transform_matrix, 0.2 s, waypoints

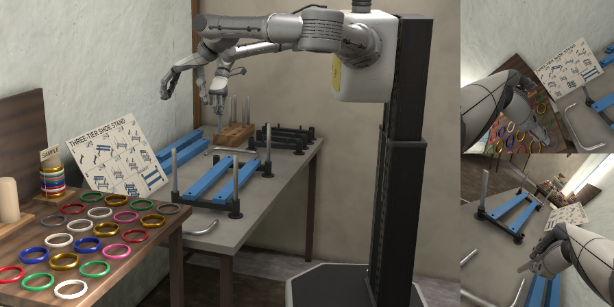R 560 -442 206, 1 0 -100, 28 96 1, 7, tips 16 36 134, 26 57 135, 7 61 135, -11 47 60. L 595 320 434, 7 -2 -100, -97 25 -7, 104, tips 9 10 133, 25 -112 135, 6 -113 135, -11 -113 131. Base. Camera 355 2009 809, 6 -95 -31, -100 -7 0
right matrix: -0.958 0.285 0.012 0.560 0.285 0.959 0.004 -0.442 -0.010 0.007 -1.000 0.206; gripper: 0.007; thumb: 0.016 0.036 0.134; index: 0.026 0.057 0.135; middle: 0.007 0.061 0.135; ring: -0.011 0.047 0.060
left matrix: -0.248 -0.966 0.066 0.595 -0.969 0.248 -0.017 0.320 0.001 -0.068 -0.998 0.434; gripper: 0.104; thumb: 0.009 0.010 0.133; index: 0.025 -0.112 0.135; middle: 0.006 -0.113 0.135; ring: -0.011 -0.113 0.131
base: 0.000 0.000 0.000

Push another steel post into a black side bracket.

right matrix: -0.992 0.123 0.010 0.559 0.123 0.992 0.006 -0.402 -0.009 0.007 -1.000 0.207; gripper: 0.000; thumb: 0.015 0.050 0.129; index: 0.024 0.053 0.133; middle: 0.007 0.053 0.132
left matrix: -0.248 -0.966 0.066 0.595 -0.969 0.248 -0.018 0.320 0.001 -0.068 -0.998 0.434
